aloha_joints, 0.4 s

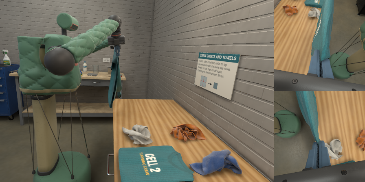R joints 86 77 -50 134 -64 96 -27, 489 -317 1349, 14 30 -94, 99 -1 15, 2. L joints 74 90 -49 131 139 -70 -50, 494 326 1347, 6 -76 -64, -100 0 -10, 2. Torso joints 755. Base. Camera 443 -1503 1387, 16 96 -24, 99 -15 7
[1.284, 1.563, -0.863, 2.279, 2.424, -1.222, -0.872, 0.02, 1.497, 1.337, -0.870, 2.346, -1.111, 1.676, -0.472, 0.02, 0.755, 0.000, 0.000, 0.000]

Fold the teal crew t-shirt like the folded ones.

[1.272, 1.632, -0.865, 2.329, 2.478, -1.201, -0.895, 0.00, 1.477, 1.397, -0.848, 2.386, -1.035, 1.634, -0.477, 0.00, 0.755, 0.000, 0.000, 0.000]
